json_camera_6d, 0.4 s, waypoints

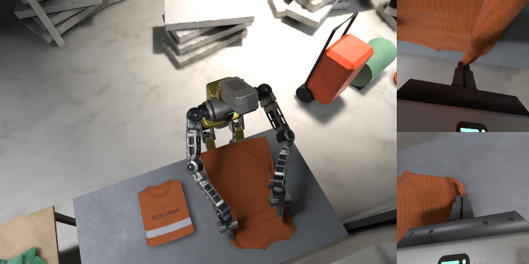R 188 608 1488, 25 88 40, -94 32 -13, 4. L 460 463 1452, 14 94 32, 99 -16 3, 3. Base. Camera 2430, -4 -45 -89
{"right": {"position": [0.188, 0.608, 1.488], "rotation": [0.242, 0.347, -0.906, -0.938, 0.323, -0.126], "gripper": 0.004}, "left": {"position": [0.460, 0.463, 1.452], "rotation": [-0.079, -0.307, 0.949, 0.987, -0.157, 0.031], "gripper": 0.003}, "base": [0.000, 0.000, 0.000]}

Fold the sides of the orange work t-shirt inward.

{"right": {"position": [0.188, 0.608, 1.488], "rotation": [0.242, 0.347, -0.906, -0.938, 0.323, -0.126], "gripper": 0.000}, "left": {"position": [0.429, 0.487, 1.472], "rotation": [-0.059, -0.296, 0.953, 0.990, -0.139, 0.018], "gripper": 0.000}, "base": [0.000, 0.000, 0.000]}
